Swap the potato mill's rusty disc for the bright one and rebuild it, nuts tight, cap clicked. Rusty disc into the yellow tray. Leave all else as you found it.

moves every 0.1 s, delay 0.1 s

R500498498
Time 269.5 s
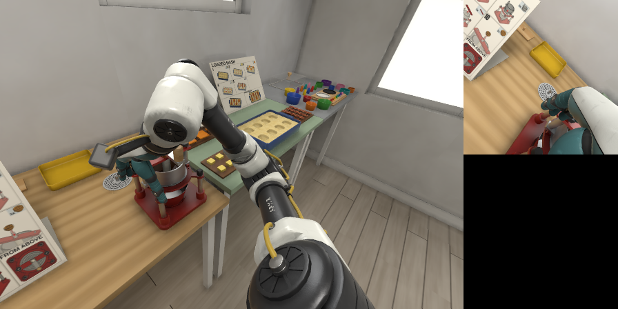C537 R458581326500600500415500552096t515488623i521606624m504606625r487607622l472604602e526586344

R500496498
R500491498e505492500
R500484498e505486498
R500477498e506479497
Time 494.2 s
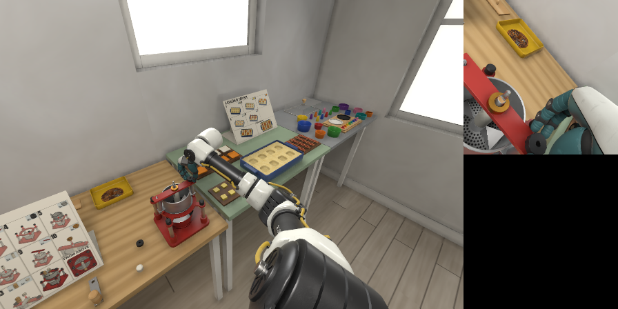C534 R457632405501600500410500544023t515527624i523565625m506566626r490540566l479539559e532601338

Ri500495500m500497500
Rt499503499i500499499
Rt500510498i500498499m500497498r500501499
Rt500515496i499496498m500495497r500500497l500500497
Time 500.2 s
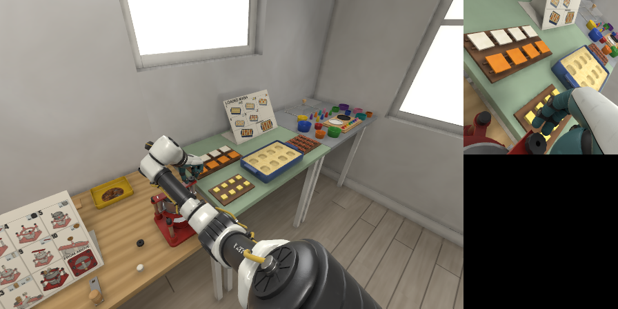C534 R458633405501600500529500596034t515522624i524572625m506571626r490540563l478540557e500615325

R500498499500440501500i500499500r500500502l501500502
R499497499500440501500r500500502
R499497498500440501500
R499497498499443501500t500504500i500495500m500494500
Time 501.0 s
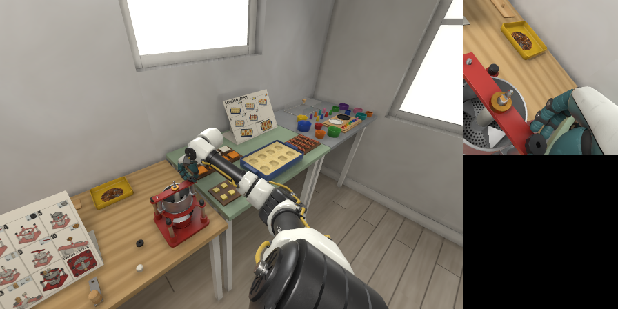C534 R457632405501600500410500544023t516526624i524565625m506564625r490540566l479540559e531602337

Ri500495500m500501500
Ri500495500m500501500
Ri500495500
R500498499t500504499i499499499m500498499
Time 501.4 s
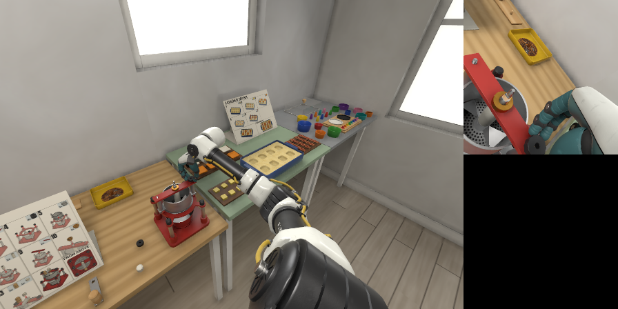C534 R457632405500600500410500543023t515524624i524560626m506564625r490540566l479540559e532601338

Rt501508499i499498499m500496499r500501498l500500499
R500498499500513500500r500500497l500500497
R500498499500531499500t500508499i499496499m500497499r500500497
R500499498500547499500t500509498i499495498m500496498r500500497l501500498
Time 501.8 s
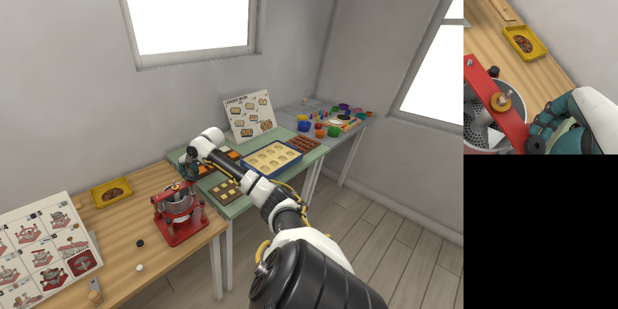C534 R457632405500600500419500559020t515526624i524561626m506563625r490540563l479540557e532604336

R500499498500555500500t501510497i499494498r500500497l501501498
R500499499500558500500t502511497m499495498r500500497l501501498
R500498499500561500500t502512497i499493498m499494498r500500497l500500498
R500498499500560499500t502513497m500493498r500500497l500500498
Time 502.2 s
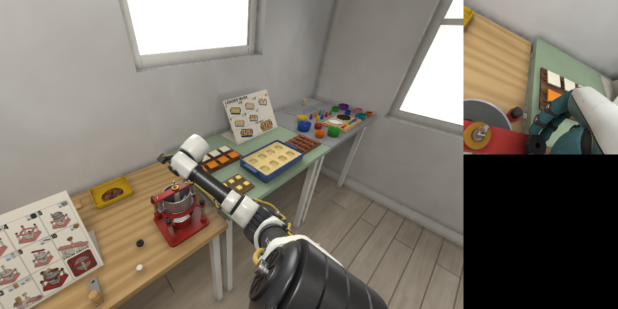C534 R457633405499600499473500596019t515527624i524560625m506563625r490540560l479541554e521613331

R499498498500561499500l500500498
R499498498500560499500m500494498r500501498l500501498
R500498498500560499500
R500498497500555498500
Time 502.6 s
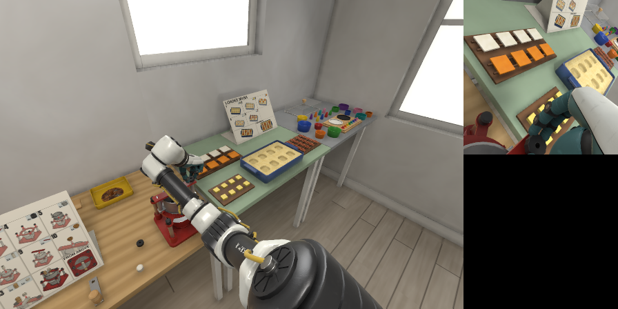C534 R458633406499600500562501579019t514527624i524560625m506562625r491541557l479541552e490611325

R500498497500550499500r499501499l500501499
R499498497500540499500t502509498i499495498m500495498
R500498497499524500500t501503500i500499500m500499500r501500500l500499500
R500498497499506500500t500499500i500501500m500501500r501499501l500499501
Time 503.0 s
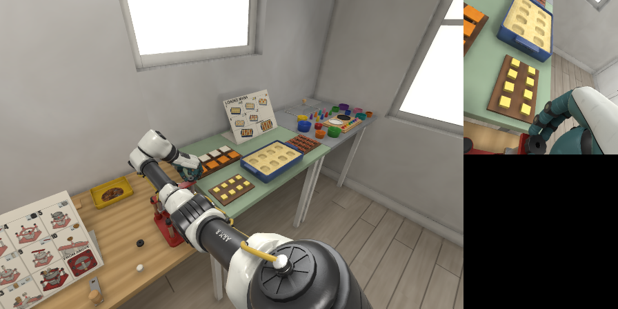C534 R458633405500600500594500535020t514527624i524561625m506563625r490541556l478542551e476597328

R500498498500485500500t500496500i500503500m500503500
R500499498500469500500t500494500i500506500m500506500
R500499498500457500500i500510500m500507500r499499502l500500503
R500498499500449500500t501499500i499509499m500506499r499501505l500499503
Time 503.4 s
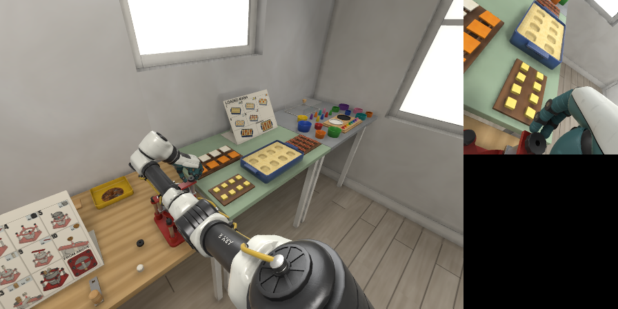C534 R458633405500600500576500565032t514521624i524568626m506569625r491540558l478541553e484607326

R501498499500443500500i499504500m500502500r499500505
R501498499500440500500r500499503l501498503
R500498498500439500500t500501500i500498500r500499503l501499503
R500497498500440500500m500499500l501499503
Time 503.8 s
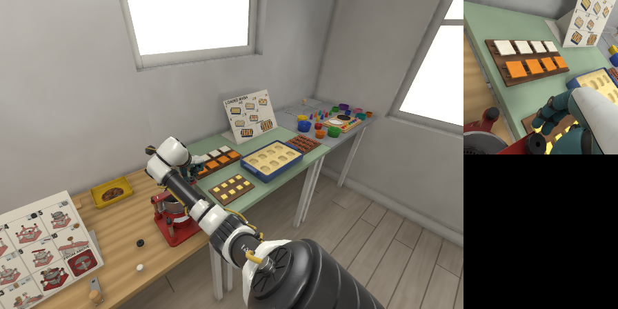C534 R458633406501600500506500600034t515522624i524571626m506571625r490539563l479539557e507616326

R500497498500440501500r500500502
R499497499499440501500l500500502
R499498499499443501500t500504500i500496500m500495500r500501501
R500498499499449501500
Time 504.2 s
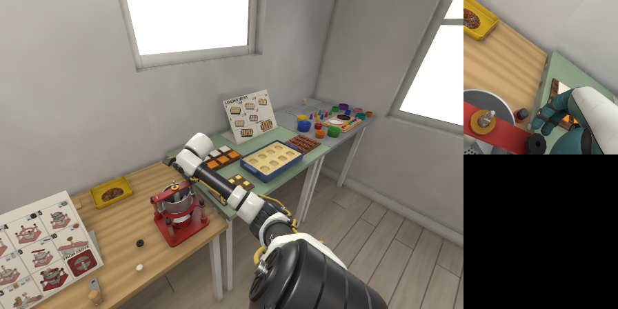C534 R457633405502600500432501573031t515523624i524570625m506570625r490540565l479539559e528607334

R500497499499459502500t500504500i500496500m500495500
R500497500499477502500t500504500i500496500m500495500
Rt500504500i500496500m500495500
R500498500500500500500t500499500i500495500m500497500
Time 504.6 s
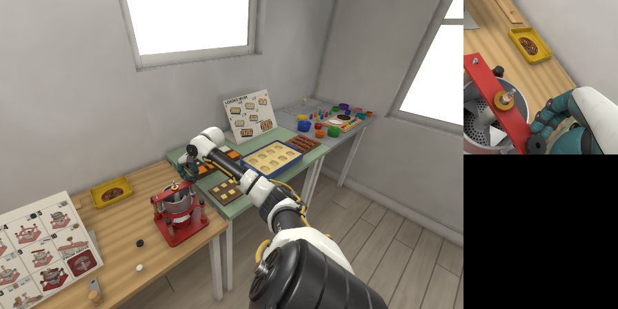C534 R457633405500600500409500542023t515526625i524565625m506564626r490540566l479539560e531602337

R500498499500508500500i500495500m500500499
R500498499500524500500i500495500
R501499499500541500500i500497500
R500499499500552500500t500508498i499499499m500496499
